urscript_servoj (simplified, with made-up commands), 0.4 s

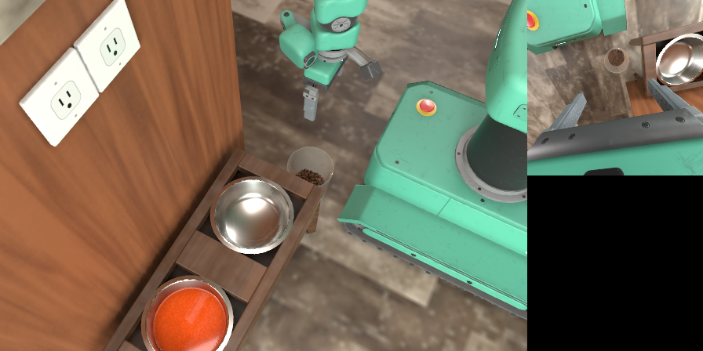R joints -23 18 -1 33 -11 -2 36, 381 150 434, 0 0 -100, 0 100 0, 110. Torso joints 64. Camera 193 707 1219, 23 -39 -89, -88 -48 -1
servoj([-0.3993, 0.3092, -0.0178, 0.5805, -0.1976, -0.0366, 0.6246])
rq_move(0)
set_torso([0.064])

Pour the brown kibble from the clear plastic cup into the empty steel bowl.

servoj([-0.3995, 0.3013, -0.0166, 0.5826, -0.2204, -0.0318, 0.6450])
set_torso([0.017])
